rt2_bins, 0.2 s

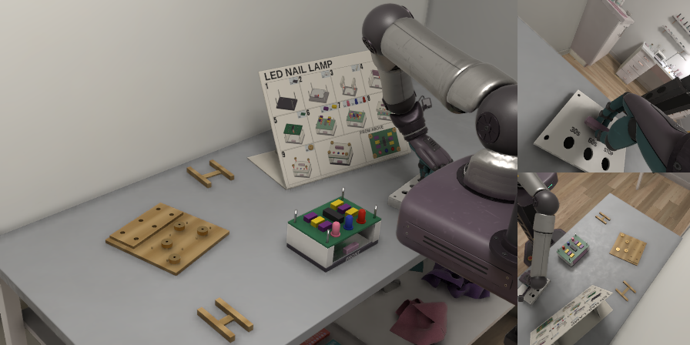R 390 -371 43, 0 0 -100, -99 -13 0, 9, tips 15 33 125, 23 57 125, 7 56 125, -10 41 58, -21 40 53. Base. Camera -356 961 891, 62 -61 -49, -69 -73 3

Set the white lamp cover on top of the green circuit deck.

0 129 132 145 128 128 139 255 128 128 128 128 128 128 128 128 128 127 128 127 128 129 127 128 128 128
